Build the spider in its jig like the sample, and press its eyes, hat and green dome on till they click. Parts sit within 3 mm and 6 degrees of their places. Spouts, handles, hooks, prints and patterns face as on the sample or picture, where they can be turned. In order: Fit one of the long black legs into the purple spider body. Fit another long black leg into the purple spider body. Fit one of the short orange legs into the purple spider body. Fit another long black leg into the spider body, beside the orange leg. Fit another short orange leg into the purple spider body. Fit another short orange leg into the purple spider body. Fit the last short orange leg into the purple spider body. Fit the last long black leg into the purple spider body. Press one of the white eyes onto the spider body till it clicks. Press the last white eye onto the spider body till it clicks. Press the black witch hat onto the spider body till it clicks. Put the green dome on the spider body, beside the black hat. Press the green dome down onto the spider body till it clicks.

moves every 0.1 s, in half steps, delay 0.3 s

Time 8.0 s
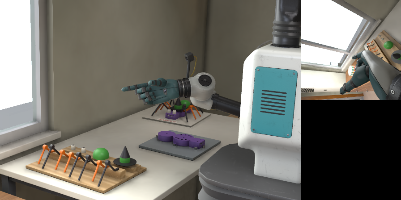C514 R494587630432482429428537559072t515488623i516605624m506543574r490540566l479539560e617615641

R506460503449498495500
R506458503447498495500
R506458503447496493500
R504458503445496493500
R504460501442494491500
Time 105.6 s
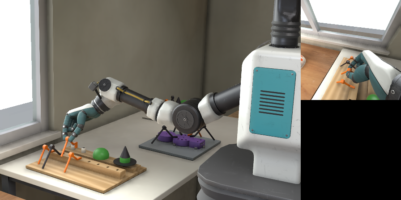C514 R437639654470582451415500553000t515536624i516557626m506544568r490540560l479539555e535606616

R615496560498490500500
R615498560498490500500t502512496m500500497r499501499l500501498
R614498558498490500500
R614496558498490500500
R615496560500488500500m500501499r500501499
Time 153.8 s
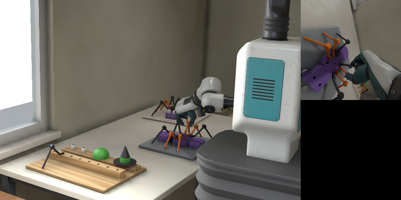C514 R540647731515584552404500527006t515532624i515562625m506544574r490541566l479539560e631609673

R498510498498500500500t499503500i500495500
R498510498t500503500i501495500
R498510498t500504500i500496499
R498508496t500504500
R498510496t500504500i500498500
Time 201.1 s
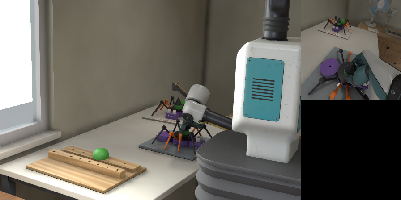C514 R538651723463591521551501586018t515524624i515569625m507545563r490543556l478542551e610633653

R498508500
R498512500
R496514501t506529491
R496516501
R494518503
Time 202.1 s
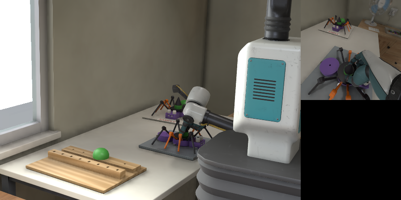C514 R538653723462590520550501586017t514525624i519568626m507545563r490543556l478542551e610633653

R498504500t503521495i499480494
R498498498t503518496i499482495
R500496498t503517496i500484495
R500492498t504515497i501485496
R501492496i501486496
R499492496t503514497
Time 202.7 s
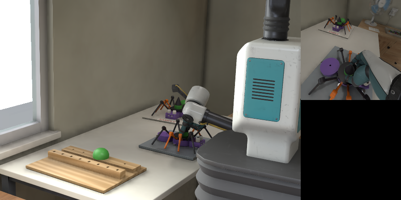C514 R538653723463591520550502586018t512524624i516568626m507545563r490543556l478542551e610633653

R499492496t503514497i502487497
hold
Rt503513497
Rt502513497
R500496498t501506499i500493499
R500500498t499500500i499500500
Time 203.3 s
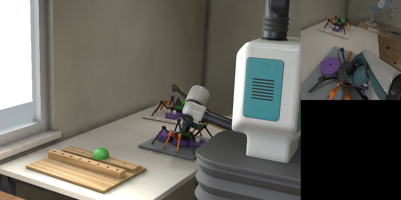C514 R538652723463591520550501586018t513524624i516569626m507545563r490543556l478542551e610633653

Rt500498500i500502500
Rt500496500i500504500
R499488496t501490500i501510500m500499503r500499502l500500501
R500470498t502484500i500517499m500499507r500500504l501498505
R489446493500494500500t502487500i500513499m500498507r500499504l501499503
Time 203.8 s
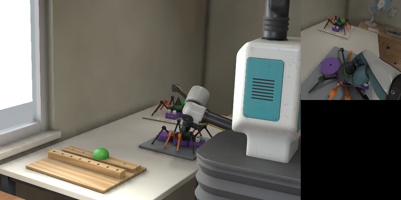C514 R538652723463591521551501586021t512522624i516571626m507545563r490543556l478542551e610633653

R473428481502486500500m500499507r500497504l501498505
R449426462502474500500t501498500i499501500m499500505r500498504l501499504
R422440444500460500500r500498504
R402456430500450500500m500501502r500500502l500500502
R393474425500444500500m500500501r500500502
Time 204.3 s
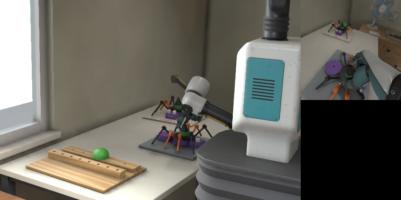C514 R535641721462591519545500589043t514507624i516587625m507543571r490540561l478540556e608632656

R391488425500442500500l500500501
R391494425500442500500r500500502
R391496425500444500500
R391498423500444500500
R391500423500442502500
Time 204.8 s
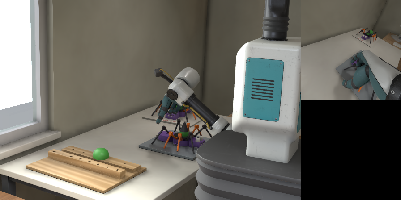C514 R510634703458591500501500600043t515507624i515587625m506543574r490540565l478539559e587637644

R391500423500442502500
R393506425500444502500
R393516425500444500500
R404534432500450500500
R420554442500458502500
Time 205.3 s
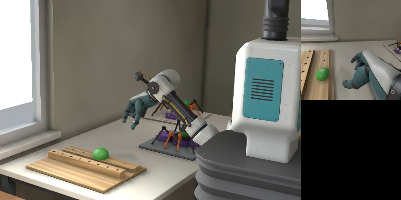C514 R482634683463591480453500588043t515507624i515587625m506543574r490540566l478539560e566636630

R446564461500472502500
R473558479500484502500
R495540493
R504518498
hold
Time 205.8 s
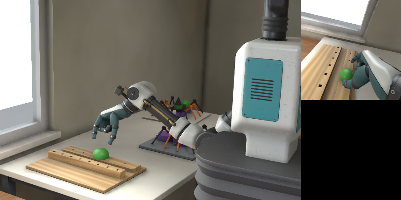C514 R462646669473591468424500565043t515507624i515587625m506543574r490540566l478539560e554631625

hold
hold
R500512500
R500526500
R502532500
R502528498
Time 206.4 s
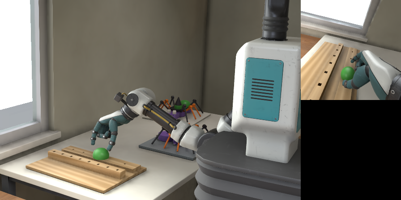C514 R462650669472590468424500565043t515507624i515587625m506543574r490540566l478539560e556631624

R502518498
hold
hold
hold
R501498496t500504500i500495500
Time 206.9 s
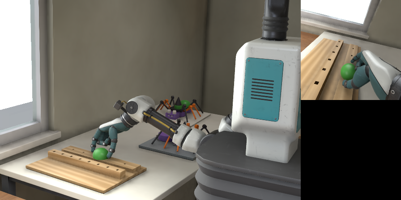C514 R462657669473590467424500565043t515507624i515587625m506543574r490540566l478539560e557633624

hold
Rt500504500i500495500
R500498498t500504500i500495500
Ri500495500
Rt500499500i500499500
Rt500503500i500496500r500501499
R502494498t500508499i501492499m500500497r500501498l501500498
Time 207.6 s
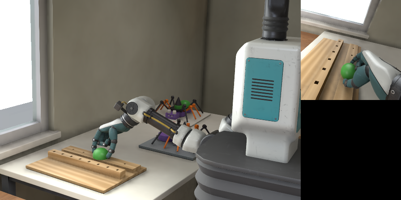C514 R462657669472590468424500565037t515510624i515582625m506543574r490540566l478539560e558633624

R502480498t500512499i501489499r500500497
R502462500m500500497r500500497l501500497
R507438505500504500500t501513499i501488499m500500497r500500497
R518424514500508500500m500500497r500500497l501500497
R541420539500516500500m500500497r500500497
R563424562500524500500m500500497l500500498
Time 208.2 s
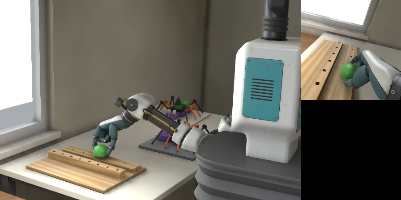C514 R462653669472590468424500565034t515512624i515579625m506543571r490540563l479539557e557632624

R581440580500530500500m500500497r500501497l500500498
R588460587500534500500
R592478591498538500500m500500497r500501498l500501498
R592484591498538500500
R592492591500536500500m500501498r500501498
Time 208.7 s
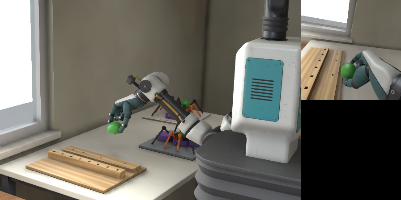C514 R475636684466590473438500578034t515512624i515579626m506544566r490540559l479539554e561632633

R593494593500536500500
R593498593500538500500l500501499
R591502593500538500500r499501499
R588512589500538500500
R586524588500536500500
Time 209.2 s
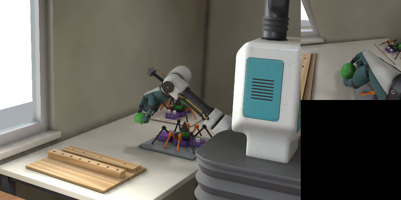C514 R499634708459590485466501594034t515512624i515579626m506544563r490542557l479540552e583633653

R574544573500532500500
R558558555500524500500
R534558532500514500500
R514546514
R502524502502502500500
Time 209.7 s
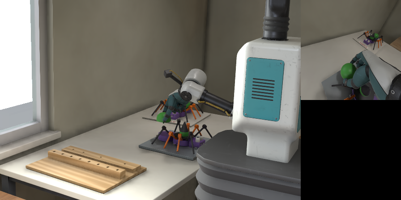C514 R519641731456590497496501600034t515512624i515579626m506544563r490542556l478541551e608623668

hold
hold
hold
R498504498500500502500
R498510498502500504500
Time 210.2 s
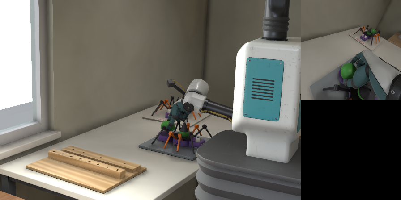C514 R523650734456590500501501600034t515512624i515579626m506544563r490542556l478541551e611624666

R500512498
R500506498
R499506496
R499506496
R500504498
hold
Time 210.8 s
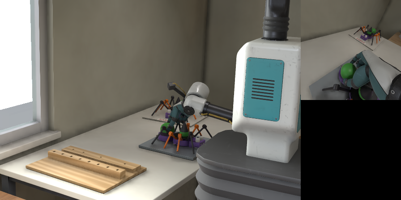C514 R523652734454589501500500600034t515512624i515579626m506544563r490542556l478541551e611625664

hold
hold
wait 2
R498494498
hold
hold
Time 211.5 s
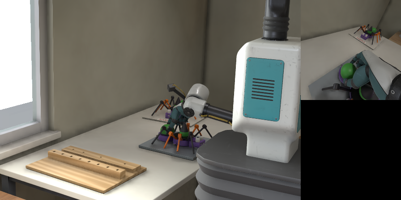C514 R522653734454589501501500600034t515512624i515579626m506544563r490542556l478541551e611626664

hold
R499498496t503525496i503475495m500500501r500500501l500500501
R499500496t505542488i506459486
R500502498t506553480i507450478
R500504498i510450478r500501500l501500500
R498506498t505553478i510449476m500500499r500501499l501500499
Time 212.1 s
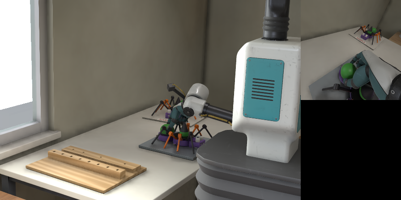C514 R522653734454589501501500600034t515513624i515578626m506545563r490542556l478541551e611626664

R498510498i510447476
R496512501t504550479
R496516501t503548480i510444475
R496520501
R496522501
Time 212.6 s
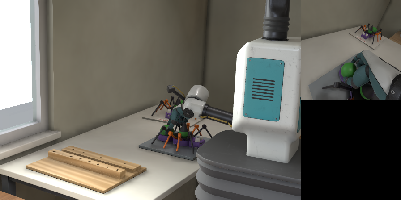C514 R522655734454589501500500600030t517518624i513582624m506545563r490543556l478541551e610627663

hold
Rt504548479i509445478m500501500
hold
hold
R498510502t502542484i508450484m500500499
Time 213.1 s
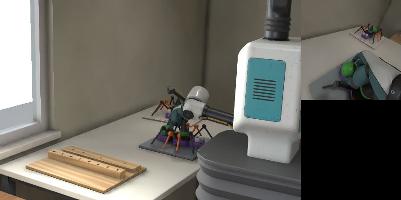C514 R522655733454589501500499600030t517518624i514582623m506544563r490543556l478541551e609627662

R500502502t501535489i506457489r500501499l500501499
R500496500t500527494i505464494
R502492500t499521496i504470496
R502492498t499519497i504475497
R501490496t499519497i503480498
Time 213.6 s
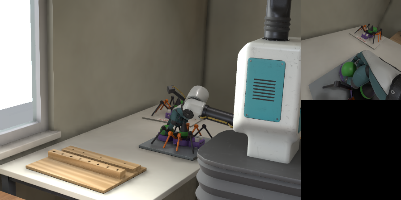C514 R522655734454589501500499600030t518518624i513583623m506545563r490543556l478541551e610627663

Rt500518497i503483498
Rt500516498i502484498
R500496498t501515498
Ri501484498
Rt501514498i501485498
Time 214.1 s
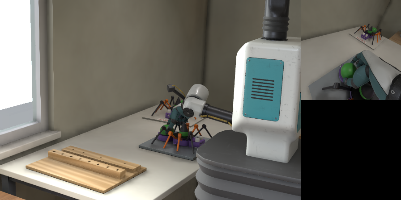C514 R522654734454589501501500600033t516514625i514580626m506545562r490544555l478542550e611626664

R500492498t502514498i502486498
R500486498i502486498
R500480498
R500480498
R500484498t501514498
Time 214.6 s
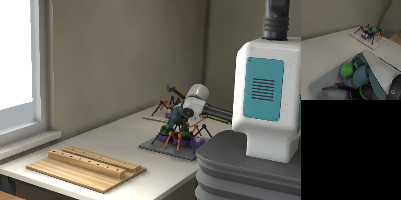C514 R522653734454589501501500600034t516514625i514580625m506545562r490544555l478542550e611626664

hold
hold
hold
R499498496
R499500496
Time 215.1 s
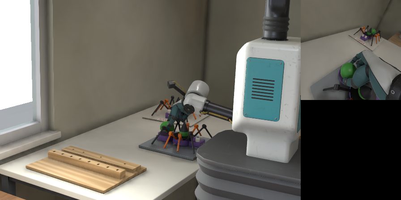C514 R522650734454589501501500600034t517513624i515579625m506545562r490544555l478542550e611625665

R500504498
R500506498
R500506498
R500506498t502514499i501487499l500499501
R500504498
hold
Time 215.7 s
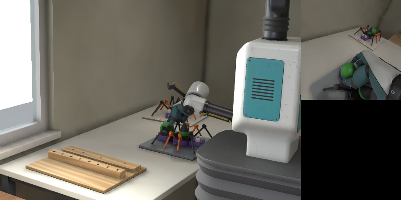C514 R522652734454589501500500600034t517513624i515579625m506545562r490544555l478542550e611625665

hold
hold
R500498498t502528494i503474495m500499502r500499502l501500501
R500500498t503545485i506458486m500499503
R500504498t505554477i509449478m500500502r500499501
R498508496i509449477m500501500
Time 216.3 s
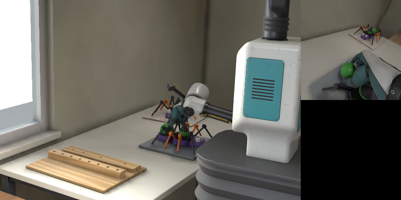C514 R522653734454589501501500600033t518514625i514580626m506545562r490544555l478541551e611626664

R498510498r500500499l500500499
R496512499t503549478i510446477m500500499
R496514499t502548479
R496518499
R494522501
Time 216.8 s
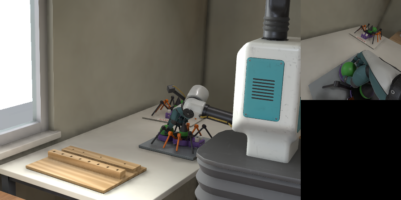C514 R522655734454589501500500600030t520519624i513583624m506545564r490543557l478541551e610626663

R494526501t501546480m500500499
R494524499
hold
R494524499
hold
